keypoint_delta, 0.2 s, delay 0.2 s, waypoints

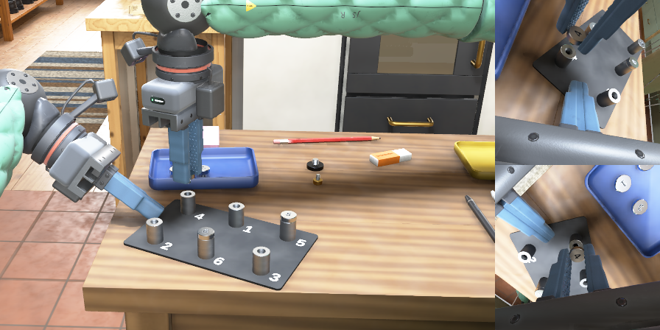R -70 344 705, 0 100 0, 44 0 90, 18. L -112 388 679, 80 58 -15, 2 -28 -96, 0. Camera 1227, 1 43 90, 100 -1 0

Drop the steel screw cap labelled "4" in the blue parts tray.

R505483566496500526502500473 L501503500498502500499502500
